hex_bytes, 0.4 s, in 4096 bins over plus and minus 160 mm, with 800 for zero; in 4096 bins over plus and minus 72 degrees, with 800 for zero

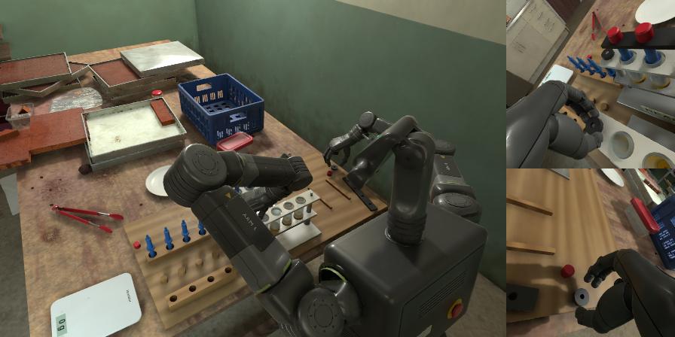R 358 842 1100, -3 100 0, -100 -3 0, 38, tips 15 20 124, 23 73 125, 7 73 125, -10 40 66, -21 39 59. L -1 714 659, -4 100 1, 100 4 -3, 20, tips 15 -30 124, 24 -65 126, 6 -65 125, -10 -43 56, -22 -42 51. Base. Camera 886, 0 62 78, 100 -1 0

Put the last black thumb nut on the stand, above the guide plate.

7FB7F48D9800800800B0F7FE8568018007AF8007FD7A9800800800800800800800800800800800800800F2380181B80E7FB7F780C80A7F080B800800800800800800800800800
